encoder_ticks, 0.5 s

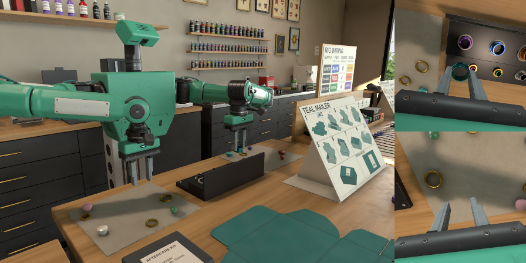R joints 102 50 -104 117 -85 82 -115, 507 -217 931, -1 0 -100, 2 -100 0, 39. L joints 84 41 -77 111 89 -100 70, 537 168 960, 0 0 -100, 2 -100 0, 31. Torso joints 575. Base. Camera 1181 -542 1250, -76 61 -24, 63 78 -2
3214,2619,863,3384,1083,2983,738,39,2998,2518,1177,3307,3056,907,2840,31,575,0,0,2048

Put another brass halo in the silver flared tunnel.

3226,2804,840,3378,1062,3009,552,39,3035,2307,1161,3157,3052,900,2903,21,572,0,0,2048
